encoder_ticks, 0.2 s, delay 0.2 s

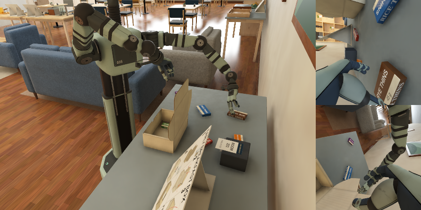R joints 141 4 35 98 -21 -33 -95, 443 93 319, 33 24 -91, -58 82 0, 43, tips 13 11 105, 20 67 105, 5 67 106, -8 34 55. L joints 92 54 14 53 -38 -29 -112, 562 488 46, 50 20 -84, -37 93 0, 81, tips 13 8 104, 20 -87 105, 5 -87 105, -9 -34 56. Torso joints 796. Base. Camera 1265 -462 761, -74 43 -52, 53 85 -4
3656,2088,2451,3164,1809,1667,969,43,13,11,105,20,67,105,5,67,106,-8,34,55,3093,2657,2205,2651,1621,1723,774,81,13,8,104,20,-87,105,5,-87,105,-9,-34,56,796,0,0,2048

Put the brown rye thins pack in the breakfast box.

3657,2088,2451,3165,1809,1668,969,43,13,12,105,20,67,105,5,68,105,-8,34,56,2903,2622,2362,2464,1602,1669,816,76,13,3,105,20,-85,106,5,-86,105,-9,-33,56,796,0,0,2048
